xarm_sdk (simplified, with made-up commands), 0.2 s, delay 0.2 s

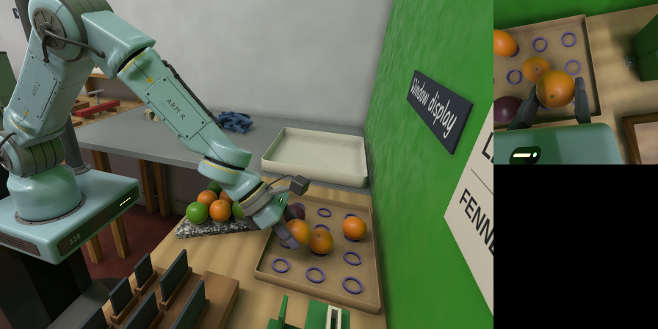R 735 -20 79, 73 -7 -68, 0 -99 10, 51. Base. Camera 773 -408 426, -29 85 -45, 94 33 2
arm.set_servo_cartesian([734.7, -19.7, 79.1, 171.4, -46.4, 6.4])
arm.set_gripper_position(608)
base.move(0.0, 0.0, 0.0)

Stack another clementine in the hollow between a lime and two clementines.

arm.set_servo_cartesian([649.1, 22.6, 102.6, 174.1, -41.8, 2.0])
arm.set_gripper_position(603)
base.move(0.1, 0.0, 0.0)
